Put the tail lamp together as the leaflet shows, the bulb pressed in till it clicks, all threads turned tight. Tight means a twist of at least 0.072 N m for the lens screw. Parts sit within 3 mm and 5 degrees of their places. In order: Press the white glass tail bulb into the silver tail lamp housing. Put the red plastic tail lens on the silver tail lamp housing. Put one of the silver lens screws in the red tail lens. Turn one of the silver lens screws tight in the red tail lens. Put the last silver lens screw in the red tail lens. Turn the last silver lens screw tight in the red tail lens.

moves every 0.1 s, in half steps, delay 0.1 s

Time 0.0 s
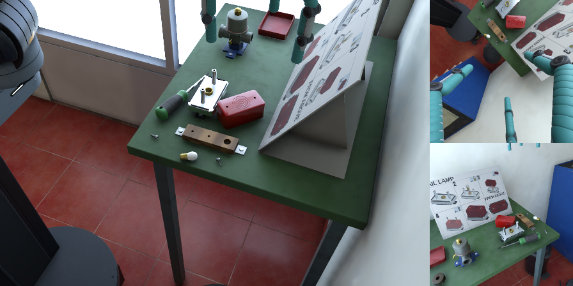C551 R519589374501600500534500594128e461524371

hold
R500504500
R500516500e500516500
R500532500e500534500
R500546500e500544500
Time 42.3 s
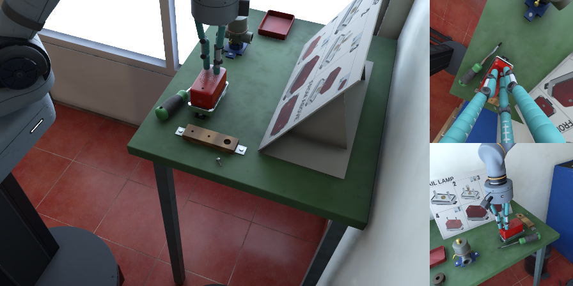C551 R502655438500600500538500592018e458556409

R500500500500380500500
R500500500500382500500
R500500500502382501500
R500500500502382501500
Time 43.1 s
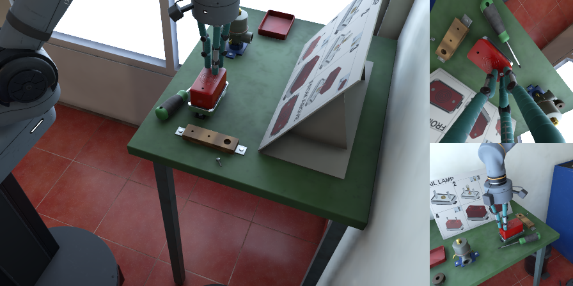C551 R502655438500600499404501529018e460556406

R500500500501380502500
R500500500500382500500
R500500500500384500500
R500500500501382502500
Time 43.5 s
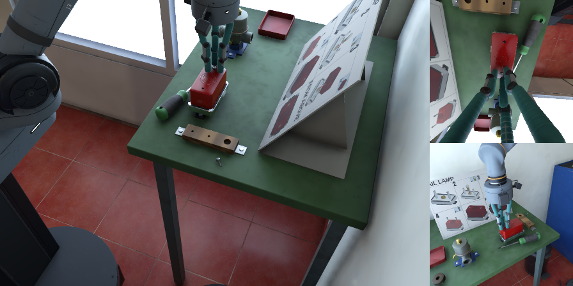C551 R502655438500600500417500444018e461557404

R500500500501382502500
R500500500502382499500
R500500500502390499500
R500500500500430500500
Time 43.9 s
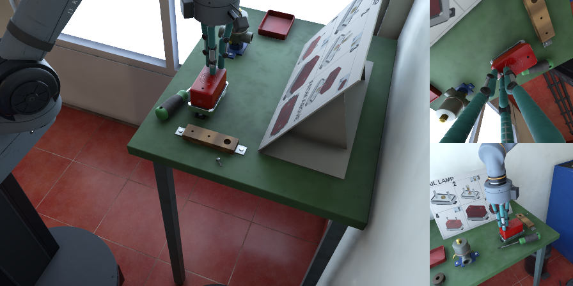C551 R501655438500600500490500400018e461558402

hold
hold
hold
R499500498500504500482
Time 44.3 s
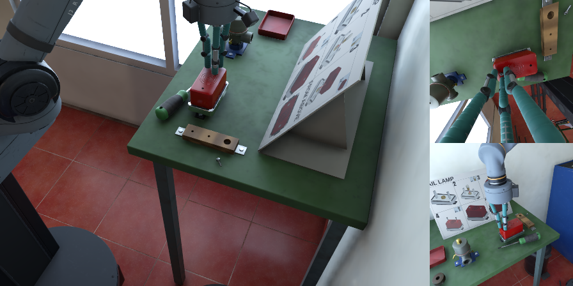C551 R502655438500600500511500401018e462558402

R500500500500514500500
R500500500500554500500e496494507
R500500500500594500500
R500500500500614500500
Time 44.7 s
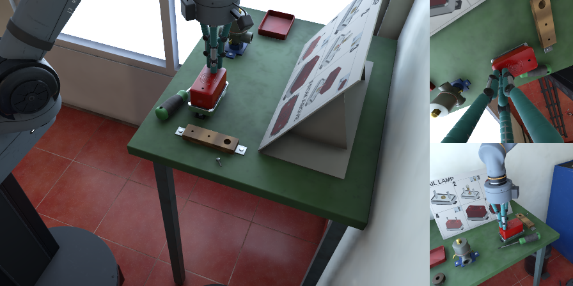C551 R502655438500600500483500401009e461557403

R500500500500618500500
R500500500498616501500
R500500500498618501500
R500500500498618501500
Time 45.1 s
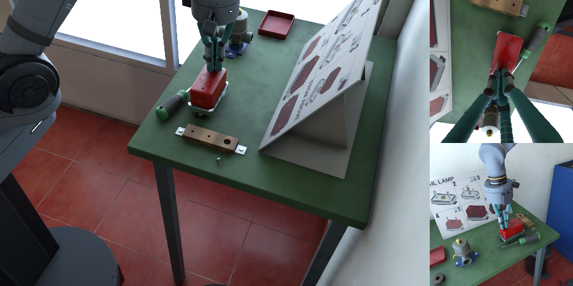C551 R502655438500600500414500450008e461557404

R500500500500618500500
R500500500498616501500
R500500500498616501500
R500500500498618499500
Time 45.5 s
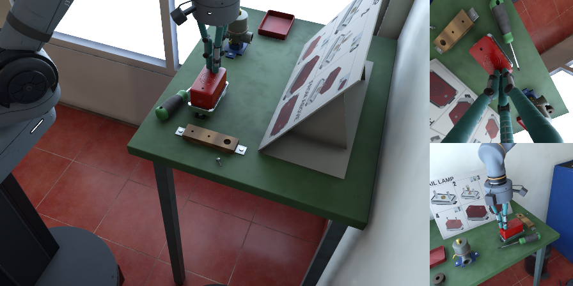C551 R502655438499600500406500534008e460556406

R500498500499618498500
R500498500500618500500
R500498500500618500500
R500498500498618501500e490498516
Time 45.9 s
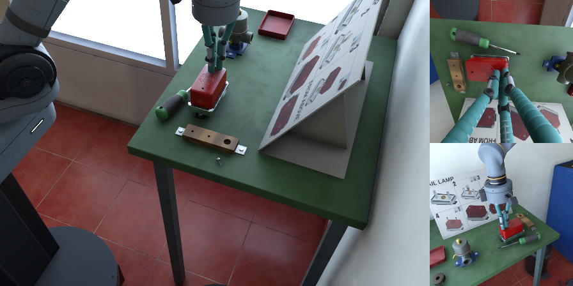C551 R502655438499600500467500594008e459556407

R500498500498618499500
R500498500498618499500
R500498500499616498500
R500498500500618500500
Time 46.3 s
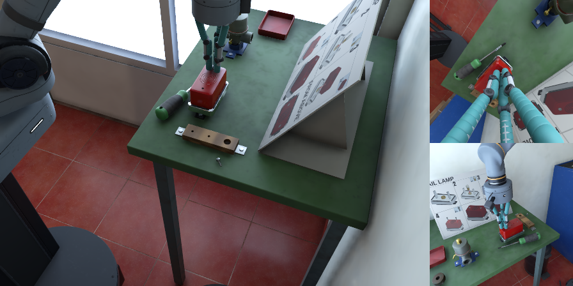C551 R502655438500600500551501586008e458556410

R500498500498618501500
R500498500498618499500
R500498500498616499500
R500498500499616498500
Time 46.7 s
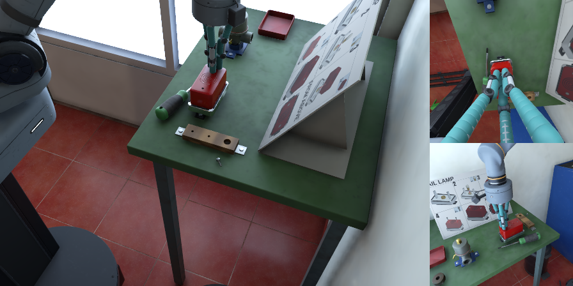C551 R502655438500600500599500515008e456556412

R500498500500620500500
R500498500498618501500
R500498500498610501500
R499498498498570499500
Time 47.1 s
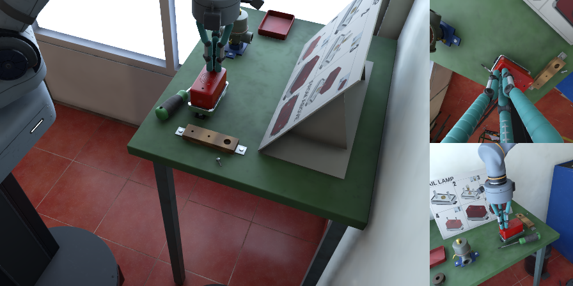C551 R502655438499600500575501434008e455557413

R499498498499524498510
R499498498500500500500
R500498500500486500500
R500500500500446500500
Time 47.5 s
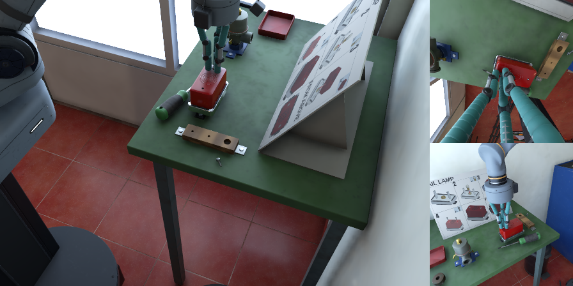C551 R502655438500600500561500421015e454557413

R500502500500404500500
R500500500500384500500
R498500501502382501500
R498500501502380501500
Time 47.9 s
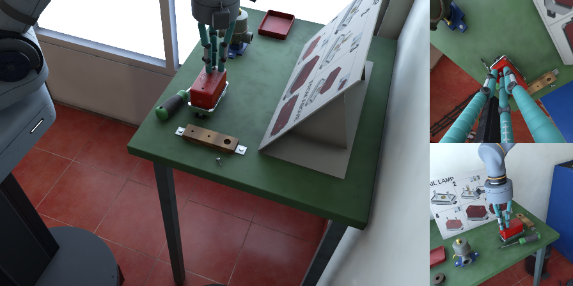C551 R502655438500600500599500490018e456556412

R500500500502380499500
R502500499500380500500
R500500500500382500500
R500500500502382501500
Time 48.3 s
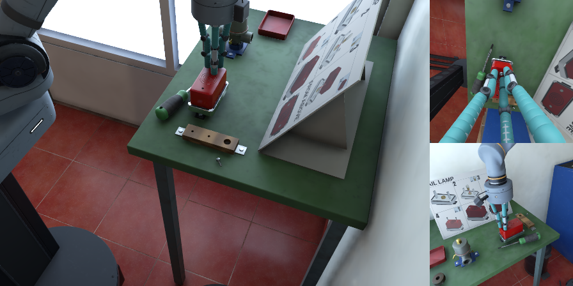C551 R502655438500600499578500563018e457556411

R500500500502380501500
R502500499501382502500
R500500500500382500500
R500500500502382501500
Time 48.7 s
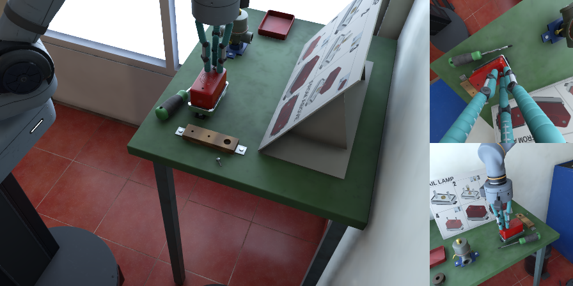C551 R502655438500600499500501600018e459556409

R500500500502382501500
R502500499502382501500
R500500500500382500500
R500500500500382500500
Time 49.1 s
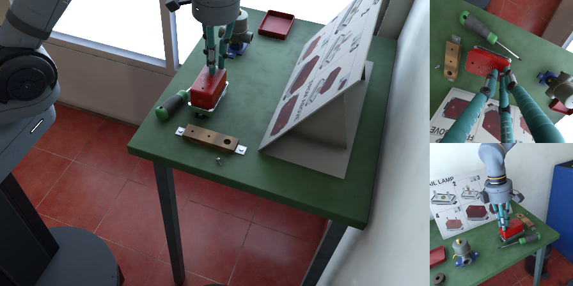C551 R502655438500600500417500555018e460556406

R500500500501380502500e501502498
R500500500501382502500
R500500500502380499500
R500500500502382499500
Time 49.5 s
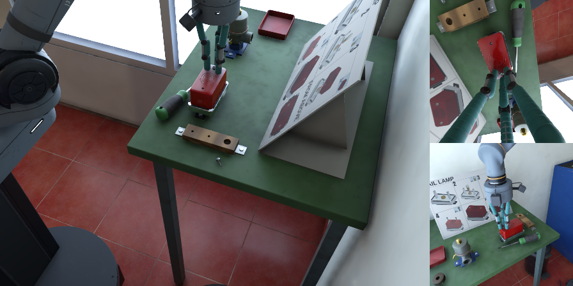C551 R502655438500600500402500481018e460556405

R499500498501380502500
R500500500501382502500
R500502500500380500500
R500500500502380499500
